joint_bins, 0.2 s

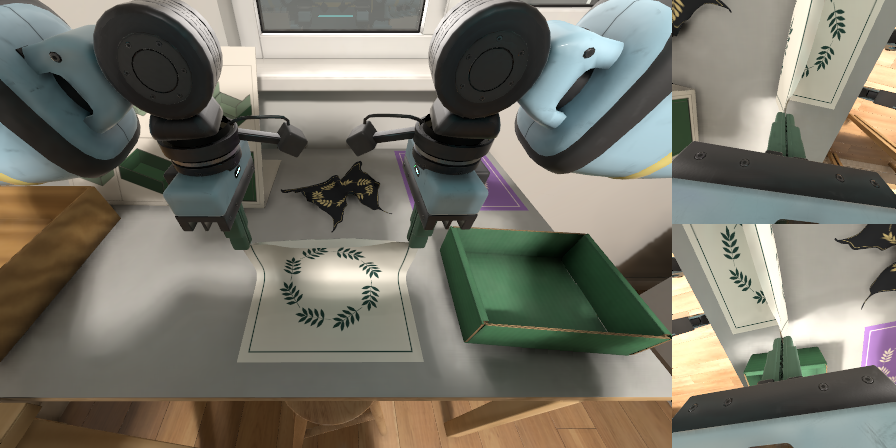R joints 135 31 -80 109 102 -101 -11, 468 -110 895, 0 0 -100, 100 1 0, 2. L joints 134 34 -79 111 102 -102 -11, 466 127 894, -1 0 -100, -100 0 1, 0. Torso joints 252. Base. Head 0 46. Camera 241 0 1153, 70 0 -72, 0 -100 0

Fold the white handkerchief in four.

128 130 130 135 130 128 133 1 128 129 129 134 130 128 133 0 128 128 128 128 128 128
